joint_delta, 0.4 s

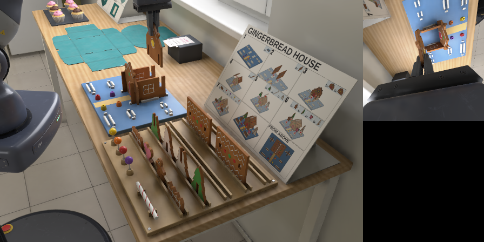R joints -48 40 69 0 71 -73, 408 388 223, 0 1 -100, -86 -51 0, 7. Torso joints 521. Base. Camera 578 -691 620, -6 82 -57, 100 8 1

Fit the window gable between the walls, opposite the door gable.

R499521513499472501500
